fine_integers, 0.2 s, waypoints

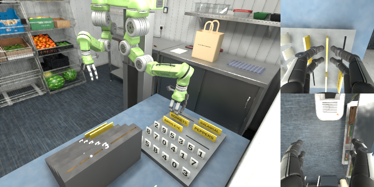R 314 -48 162, 0 0 -100, 0 100 0, 126, tips 18 -74 147, 18 74 147, -18 74 147, -18 -74 147. L 100 576 88, 0 0 -100, -100 -2 0, 16, tips 18 16 146, 18 -16 146, -18 -16 147, -18 15 146. Base. Camera 819 969 678, -61 -60 -52, -72 70 4
31368,-4797,16231,-1,31392,17,12610,1842,-7382,14668,1842,7364,14674,-1842,7364,14674,-1842,-7363,14674,10012,57604,8774,22386,-21981,-9,1580,1842,1596,14631,1842,-1584,14623,-1842,-1576,14662,-1842,1543,14621,0,0,0

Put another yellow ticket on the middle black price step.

31459,-4842,16199,-1,31388,31,12610,1842,-7381,14669,1842,7362,14675,-1842,7362,14675,-1842,-7362,14675,10072,57710,6268,22379,-21984,-10,1057,1842,1396,14631,1842,-1384,14623,-1842,-1547,14662,-1842,1443,14621,69,7,2
